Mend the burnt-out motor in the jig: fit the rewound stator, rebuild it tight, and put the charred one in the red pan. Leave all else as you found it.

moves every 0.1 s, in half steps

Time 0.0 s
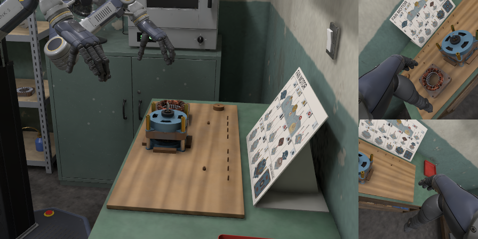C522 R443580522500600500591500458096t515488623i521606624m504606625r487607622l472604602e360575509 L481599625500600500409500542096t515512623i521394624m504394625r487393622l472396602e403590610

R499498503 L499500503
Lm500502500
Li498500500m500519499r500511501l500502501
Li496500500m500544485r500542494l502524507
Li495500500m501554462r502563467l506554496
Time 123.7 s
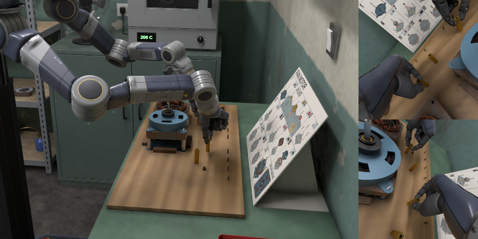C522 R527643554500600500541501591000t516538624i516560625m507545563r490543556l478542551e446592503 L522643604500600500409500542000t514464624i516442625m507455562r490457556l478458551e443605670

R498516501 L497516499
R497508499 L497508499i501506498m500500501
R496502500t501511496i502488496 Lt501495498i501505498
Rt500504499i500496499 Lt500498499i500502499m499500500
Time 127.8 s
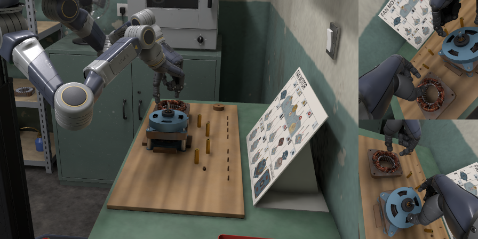C522 R494615573500600500576500564041t515508625i515585626m506543574r490540566l479539560e439593493 L496617615500600500409500541011t515471624i515434625m507457574r490460566l479461560e433604682

hold
hold
hold
Lt500502500i500498501m500500501
Lt500510502i500488503m499499510r500501505l500500501
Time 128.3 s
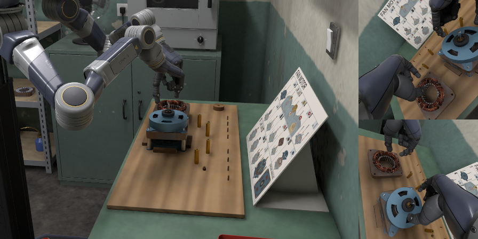C522 R494615573499600500576501565041t515508625i515585626m506544574r490540566l479539560e439593493 L496617615500600500409500542013t514473624i515432626m506457575r490460566l479461560e432604682

R497498499 Lt500524502i502475502m498486534r499498525l501503513
Lt501533500i502470499m497456547r497473550l499491537
Lt501530497i505474496m498443536r496445548l493458545
Li505486497m500459514r498439525l491438527
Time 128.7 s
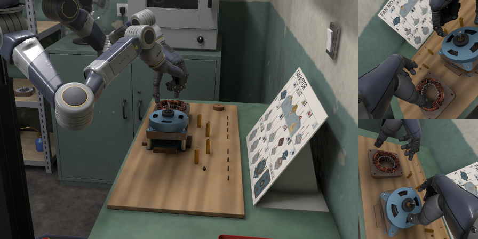C522 R494615573499600500576501565041t515508625i515585626m506543574r490540566l479539560e439593493 L496617615500600500409500542090t515508624i519398625m503408626r487420623l475436608e432604682

Lm501477501r500465504l495451504
Li501498499r501483498l500476494
Ll501490495
Lr500496499
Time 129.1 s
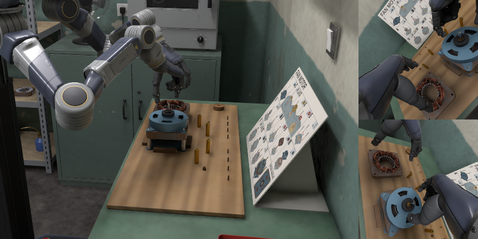C522 R494615573499600500576501565041t515508625i515585626m506543574r490540566l479539560e439593493 L496617615500600500409500542096t515512623i521398625m504394625r487394622l473398603e432604682

Rt500497500i501504500m500500505r500500501 Ll499496498
Rt500491501i503511501m499506525r499499516l501498506
Rt500484500i505515500m498531545r498512541l501502528
Rt500484498i505514498m498557541r496545552l497527546
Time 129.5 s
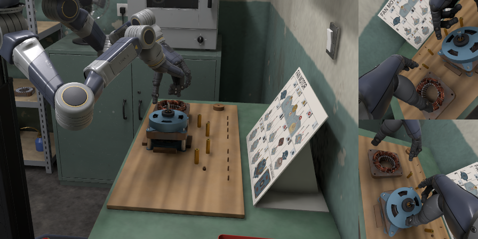C522 R494615573499600500576501565070t515495625i519600626m505562614r489545599l481537581e439593493 L496617615500600500409500542096t515512623i521399626m504394625r487393622l472396602e432604682

Ri503508498m499554522r498559536l492556536
Rm500528504r499550511l492560511
Rm500511499r501523499
Rt500499500r500511498l500515494
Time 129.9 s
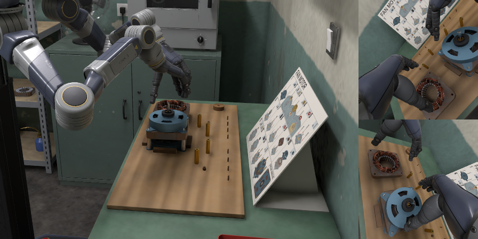C522 R494615573499600500576501565096t515488623i521606624m504605625r487603622l471601604e439593493 L496617615500600500409500542096t515512623i521399626m504394625r487393622l472396602e432604682

Rr500505499
hold
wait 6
R497502499t500507501i500494501m500496500r500496500l500497501
R497506499t500516501i500485501m500488500r500488500l500491505
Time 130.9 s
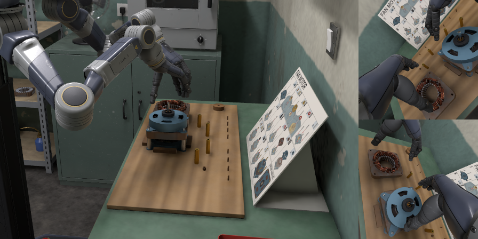C522 R494615573499600500576501565096t515490624i521603625m504605625r487606621l472602603e439593493 L496617615500600500409500542096t515512623i521399626m504394625r487393622l472396602e432604682

R499510498t500515501i500486501m500488500r500488500l500490505
R500512500t500512500i500489500m500488500r500488500l500489504
R500516500t500512500i500489500m500488500r500488500l500490502
R497520499t500506500i500490500m500488500r500488500
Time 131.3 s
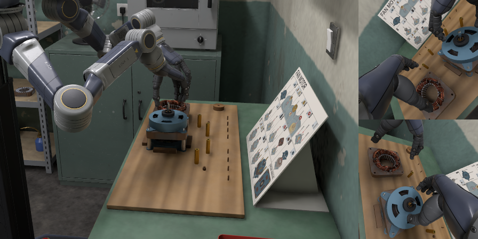C522 R494618573499600500576501565063t515508624i521585626m504588625r487589622l473587609e438595493 L496617615500600500409500542096t515512623i521399626m504394625r487393622l472396602e432604682

R497520497499500498500t500505500i500496500m500495500r500495500l500496500
R499518498t500503500i500498500m500495500r500495500l500497500
R500516500t500505500i500497500m500499500r500497500
R497516499t500501500i500499500m500498500
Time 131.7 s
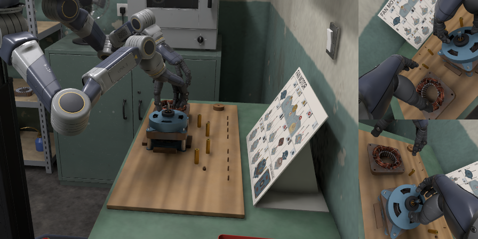C522 R495623573500600500576500565051t515514624i521580626m504581625r487580622l472582609e436597493 L496617615500600500409500542096t515512623i521399626m504394625r487393622l472396602e432604682

R497514499t501507499i500496499m500498499
R497512499t500499500i500501500m500499500
R497512499
R497510499e497500497
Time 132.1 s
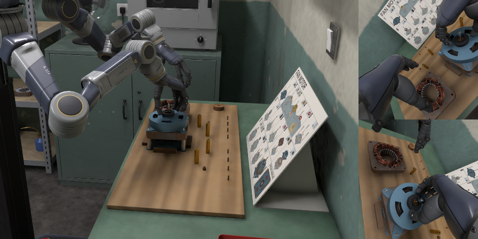C522 R494626573500600500576500565049t515516624i521579626m504580625r487580622l472582609e434599493 L496617615500600500409500542096t515512623i521399626m504394625r487393622l472396602e432604682

R497508499e498498496
R499506498t500504500i500495500m500496500r500496500l500496500
Rt500512500i500488500m500488500r500488500l500488500
R498500501500498500500i500487500m500488500r500488500l500488500
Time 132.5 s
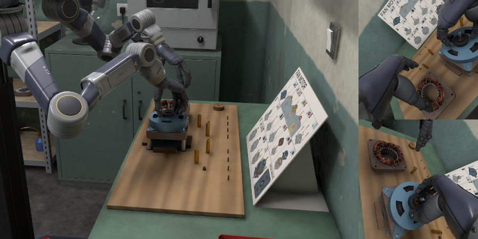C522 R495628573500600499576500565040t515519625i521574626m504575625r487575622l472576609e434599493 L496617615500600500409500542096t515512623i521399626m504394625r487393622l472396602e432604682

Ri500491500m500488500r500488500l500489500
R497500499500500500500t500505499i500496499m500500499r500497500l500497500
Rt501515496i500493497m500499498
Rt502524493i500489496m500497497
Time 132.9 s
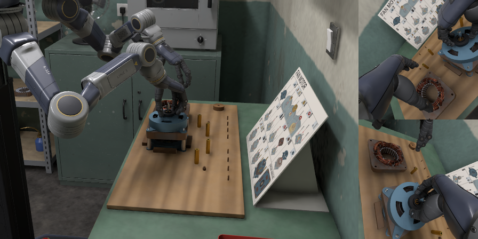C522 R495628573500600499576500565037t515520625i521572626m504572625r487566622l472568609e434599493 L496617615500600500409500542096t515512623i521399626m504394625r487393622l472396602e432604682

Rt502524493i500487496m500495498
Rt501523494i499485497m501493498r500499500l500499500
hold
hold
Rt501522494
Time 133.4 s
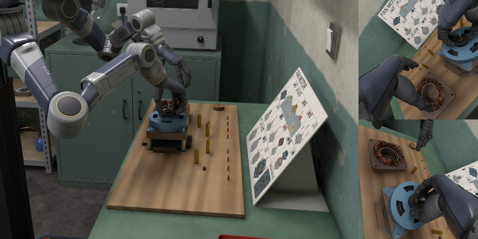C522 R494628573500600499576500565035t515522624i521572626m504572625r487565622l472567609e434599493 L496617615500600500409500542096t515512623i521399626m504394625r487393622l472396602e432604682

R500496500
hold
R498498501
hold
hold
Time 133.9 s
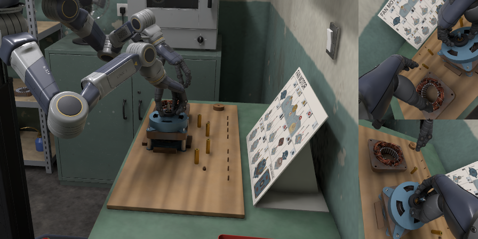C522 R495628573500600499576500565035t515522624i521572626m504572625r487565622l472567609e434599493 L496617615500600500409500542096t515512623i521399626m504394625r487393622l472396602e432604682

R498490501
R498480501
R498470501
R497462499
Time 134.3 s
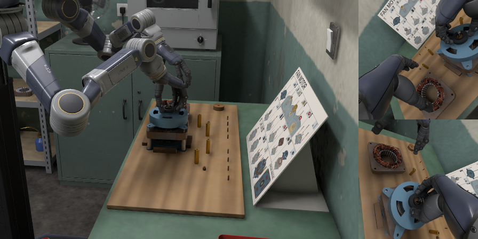C522 R495623573500600500576500565035t515522624i521572626m504573625r487565622l472567609e435598493 L496617615500600500409500542096t515512623i521399626m504394625r487393622l472396602e432604682

R497452499
R496446500
R497444499
R498446501e522468499
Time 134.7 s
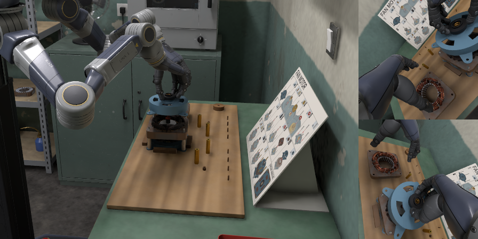C522 R495612573500600500576500565035t515522624i521572626m504573625r487565622l472567609e439593493 L496617615500600500409500542096t515512623i521399626m504394625r487393622l472396602e432604682

R498452501e519470498
R497462499e515476500
R497480499
hold
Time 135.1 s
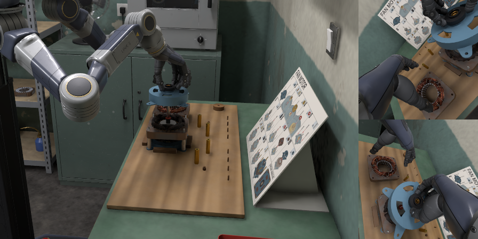C522 R495606573500600499576500565035t515522624i521572626m504573625r487565622l472567609e442588493 L496617615500600500409500542096t515512623i521399626m504394625r487393622l472396602e432604682

hold
R497498499
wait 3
R497498497
hold
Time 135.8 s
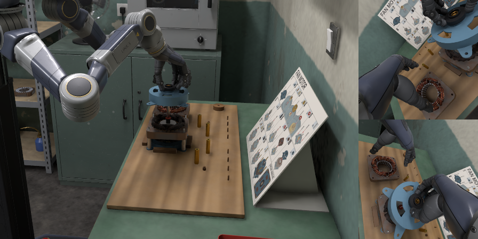C522 R495606573500600499576500565035t515522624i521572626m504573625r487565622l472567609e442588493 L496617615500600500409500542096t515512623i521399626m504394625r487393622l472396602e432604682

hold
hold
hold
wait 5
R496498486
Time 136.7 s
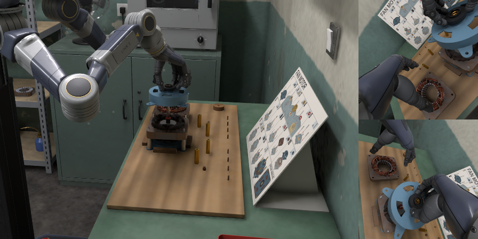C522 R494606572500600499576500565035t515522624i521572626m504573625r487565622l472567609e442588493 L496617615500600500409500542096t515512623i521399626m504394625r487393622l472396602e432604682

R494498470
R490496448
R490496430
R489498420
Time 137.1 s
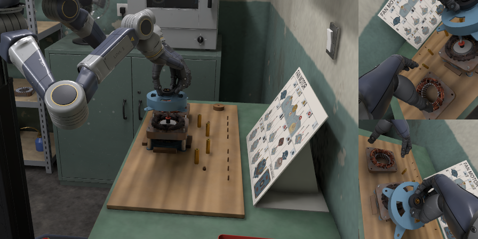C522 R493606560500600500576500565035t515522624i521572626m504573625r487565622l472567609e436590487 L496617615500600500409500542096t515512623i521399626m504394625r487393622l472396602e432604682

R487498419t503521495i499484496m500492498e449512457
R488498418e449506459
R488498418e450508465
R488496418e450510469
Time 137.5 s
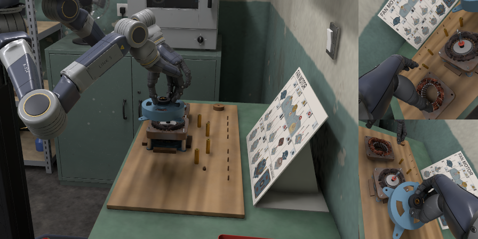C522 R491606541500600500576500565035t516522624i521572626m504572625r487565622l472567609e424593478 L496617615500600500409500542096t515512623i521399626m504394625r487393622l472396602e432604682

R488498418e451508473
R489504420e454508479
R489514424e454512485
R490534437e454522494
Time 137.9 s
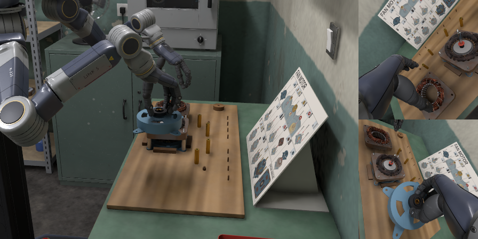C522 R489608526500600500576500565035t516522624i521572626m504572625r487565622l472567609e413595473 L496617615500600500409500542096t515512623i521399626m504394625r487393622l472396602e432604682

R493556453e456532504
R496570476t501522494e462538514
R497578493e469540520
R498580501e471538523
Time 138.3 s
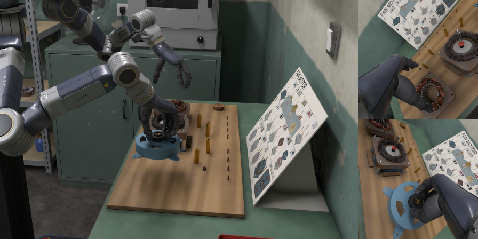C522 R488625519500600500576500565035t515522624i521572626m504572625r487565622l472567609e404603476 L496617614500600500409500542096t515512623i521399626m504394625r487393622l472396602e432604682

R498578501e474536525
R498568501e479530522
R498556501e484522518
R498538501e488514514
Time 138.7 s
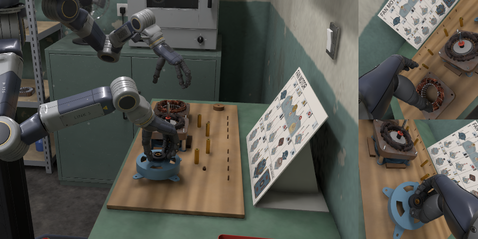C522 R488640519500600500576500565035t515522624i521572626m504572625r487565622l472567609e399610481 L496617614500600500409500542096t515512623i521399626m504394625r487393622l472396602e433604682

R496526502e493510509
R498518501e495506504
R498514501t501517496i500489497m501495498
R498508501t500506499i500496499m500498499
